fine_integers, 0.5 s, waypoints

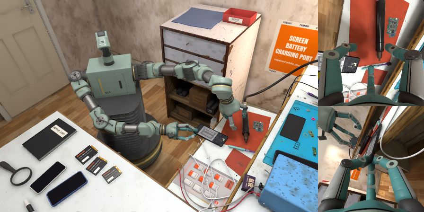R 509 439 -2, 26 97 0, 0 0 -100, 2, tips 0 -12 147, 6 5 146, -6 4 146. L 543 625 87, 1 37 -93, -14 92 37, 74, tips 0 45 146, 39 -23 146, -38 -23 146. Camera 1250 248 891, -74 2 -67, 10 99 -8
50855,43878,-164,-15610,2014,-2092,223,0,-1219,14650,633,457,14554,-582,449,14627,54298,62549,8738,-2106,30455,5878,7371,0,4499,14641,3902,-2256,14633,-3836,-2254,14627

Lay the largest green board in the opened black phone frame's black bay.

50861,43870,-157,-15609,2014,-2091,28,0,-345,14246,-267,-43,13954,318,-251,13927,52864,69536,8784,3664,29186,7783,7417,0,4520,14645,3909,-2253,14682,-3872,-2289,14639
